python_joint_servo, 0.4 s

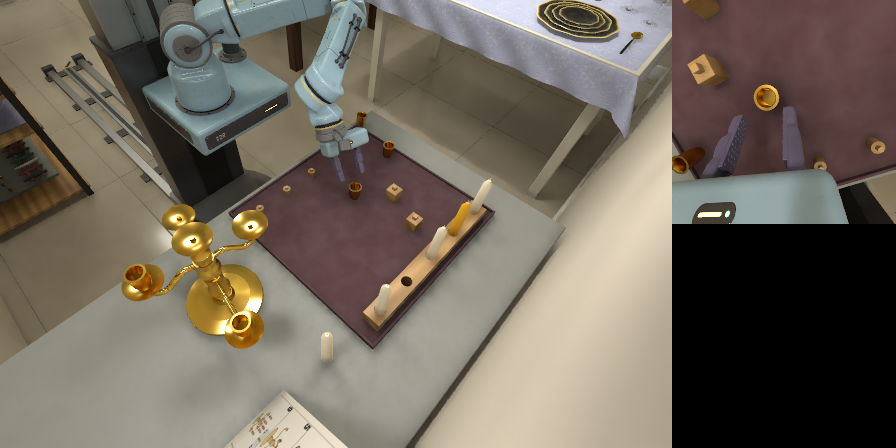R joints -61 77 -84 125 -51 -68 -41, 565 37 71, 51 -14 -85, -25 -97 1, 42. Torso joints 479. Camera 942 -390 684, -39 42 -82, 72 70 2
arm.servo_j([-1.061, 1.339, -1.462, 2.180, -0.897, -1.186, -0.708])
arm.gripper.move(0.042)
torso.move(0.479)

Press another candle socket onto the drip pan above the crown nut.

arm.servo_j([-1.029, 1.370, -1.419, 2.142, -0.860, -1.167, -0.718])
